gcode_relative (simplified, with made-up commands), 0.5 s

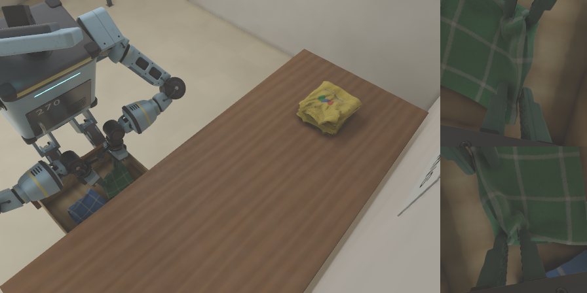R 274 -43 676, 10 29 -95, 100 -4 9, 16. L 263 52 683, 6 -22 -97, -100 -1 -6, 15. Base. Camera 1114 -264 1903, -39 47 -79, 74 67 4

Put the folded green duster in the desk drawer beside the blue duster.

T1 G91 G1 X-11.7 Y0.1 Z-0.6 A0.0 B0.0 C0.0 S37.5
T2 G91 G1 X-2.8 Y-0.7 Z0.0 A0.0 B0.0 C0.0 S18.2
